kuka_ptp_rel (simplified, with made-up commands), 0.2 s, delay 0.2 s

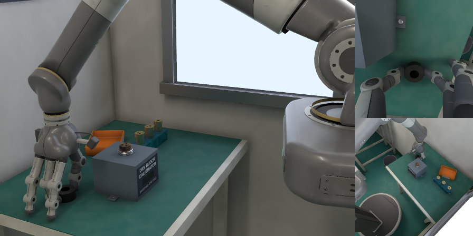R joints 13 56 6 85 -19 45 -98, 674 -96 873, 0 0 -100, 14 99 0, 45, tips 0 -35 176, 30 95 177, 0 34 178, -30 95 176. Torso joints 861. Camera 185 715 1377, 23 -91 -33, -97 -24 -2

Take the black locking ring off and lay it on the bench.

GRIP(58.3)
SET_thumb({thumb_x 0.0, thumb_y -2.5, thumb_z -0.1})
SET_index({index_x 0.0, index_y 22.1, index_z -13.1})
SET_middle({middle_x 0.0, middle_y 2.3, middle_z -0.1})
SET_ring({ring_x 0.0, ring_y 17.0, ring_z -9.1})
